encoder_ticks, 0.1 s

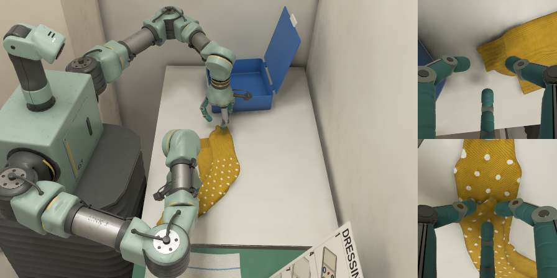R joints 85 16 -84 118 -132 119 126, 376 -13 36, 0 0 -100, -44 90 0, 26, tips 0 -24 143, 17 10 142, -17 10 142. L joints 95 65 -94 116 -123 109 -48, 423 340 48, 0 0 -100, 44 -90 0, 51, tips 0 34 146, 28 -17 146, -29 -17 146. Torso joints 246. Base. Camera 567 -754 1049, -12 70 -70, 99 16 0
3017,2235,1094,3396,544,3399,3477,26,0,-24,143,17,10,142,-17,10,142,3132,2791,982,3369,651,3288,1498,51,0,34,146,28,-17,146,-29,-17,146,246,0,0,2048

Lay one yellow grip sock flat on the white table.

3008,2216,1082,3357,533,3385,3465,40,0,-30,146,26,15,146,-26,15,146,3086,2768,981,3365,637,3244,1540,38,0,32,146,26,-15,146,-27,-16,146,246,0,0,2048
